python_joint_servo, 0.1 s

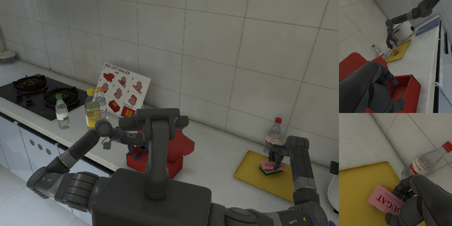R joints 63 47 -33 71 62 -73 -7, 631 -401 876, -1 0 -100, 97 24 0, 40, tips 16 19 124, 21 74 125, 3 74 125, -13 73 122, -27 70 109. L joints 37 55 -15 120 100 -70 -27, 413 171 945, 11 -35 -93, -32 88 -36, 19, tips 15 -23 124, 16 -71 125, 6 -43 75, -10 -40 66, -21 -39 59. Torso joints 219. Base. Camera -428 -145 1702, 84 21 -51, 27 -96 4
right.servo_j([1.107, 0.828, -0.580, 1.236, 1.085, -1.272, -0.124])
right.gripper.move(0.040)
right.move_thumb(0.016, 0.019, 0.124)
right.move_index(0.021, 0.074, 0.125)
right.move_middle(0.003, 0.074, 0.125)
right.move_ring(-0.013, 0.073, 0.122)
right.move_little(-0.027, 0.070, 0.109)
left.servo_j([0.650, 0.956, -0.263, 2.103, 1.746, -1.217, -0.480])
left.gripper.move(0.019)
left.move_thumb(0.015, -0.023, 0.124)
left.move_index(0.016, -0.071, 0.125)
left.move_middle(0.006, -0.043, 0.075)
left.move_ring(-0.010, -0.040, 0.066)
left.move_little(-0.021, -0.039, 0.059)
torso.move(0.219)
base.move(0.000, 0.000, 0.000)

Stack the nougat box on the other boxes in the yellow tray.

right.servo_j([1.193, 0.761, -0.586, 1.038, 1.171, -1.287, -0.399])
right.gripper.move(0.025)
right.move_thumb(0.015, 0.042, 0.118)
right.move_index(0.021, 0.060, 0.122)
right.move_middle(0.004, 0.066, 0.123)
right.move_ring(-0.013, 0.070, 0.121)
left.move_index(0.015, -0.071, 0.125)
left.move_middle(0.006, -0.044, 0.075)
